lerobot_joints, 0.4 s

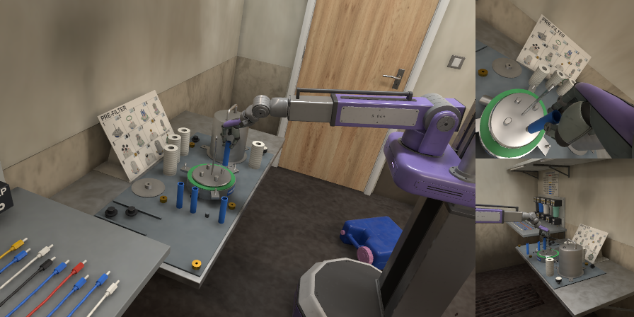R joints -5 82 131 -21 -50 37, 763 29 918, 1 0 -100, 92 -38 0, 15, tips 16 32 122, 24 61 123, 7 62 123, -8 29 64, -17 31 57. Torso joints 706. Base. Camera 533 1251 1555, 13 -86 -49, -96 -22 14
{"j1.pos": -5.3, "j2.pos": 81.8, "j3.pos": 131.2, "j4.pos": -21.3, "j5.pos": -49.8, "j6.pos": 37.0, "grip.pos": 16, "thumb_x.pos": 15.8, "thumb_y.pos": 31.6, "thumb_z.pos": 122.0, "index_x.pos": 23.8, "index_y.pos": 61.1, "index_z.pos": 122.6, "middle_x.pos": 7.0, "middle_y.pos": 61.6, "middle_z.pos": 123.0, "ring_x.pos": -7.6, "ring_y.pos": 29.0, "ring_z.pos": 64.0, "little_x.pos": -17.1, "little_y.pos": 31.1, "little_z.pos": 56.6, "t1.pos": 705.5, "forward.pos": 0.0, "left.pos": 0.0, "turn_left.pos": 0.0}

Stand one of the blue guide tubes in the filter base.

{"j1.pos": -4.8, "j2.pos": 79.7, "j3.pos": 141.6, "j4.pos": -21.8, "j5.pos": -47.4, "j6.pos": 37.1, "grip.pos": 0, "thumb_x.pos": 17.3, "thumb_y.pos": 55.0, "thumb_z.pos": 112.5, "index_x.pos": 21.8, "index_y.pos": 51.6, "index_z.pos": 120.1, "middle_x.pos": 5.5, "middle_y.pos": 49.1, "middle_z.pos": 118.0, "ring_x.pos": -7.8, "ring_y.pos": 29.3, "ring_z.pos": 62.8, "little_x.pos": -16.6, "little_y.pos": 31.1, "little_z.pos": 57.3, "t1.pos": 705.6, "forward.pos": 0.0, "left.pos": 0.0, "turn_left.pos": 0.0}
